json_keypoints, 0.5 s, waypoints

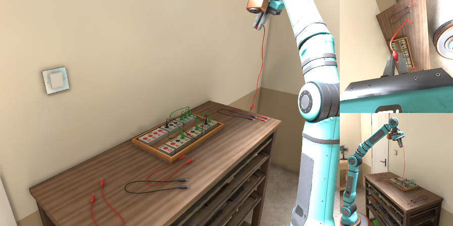R 588 -246 522, 38 6 -92, -91 -17 -38, 10. Base. Camera -187 695 632, 77 -48 -41, -54 -84 -1
{"arm": {"points": [542.2, -252.8, 632.5, 601.3, -243.5, 527.4, 573.7, -248.5, 515.9]}, "base": [0.0, 0.0, 0.000]}

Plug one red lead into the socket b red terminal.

{"arm": {"points": [629.4, -276.6, 614.0, 685.6, -266.6, 508.0, 667.7, -270.6, 500.0]}}
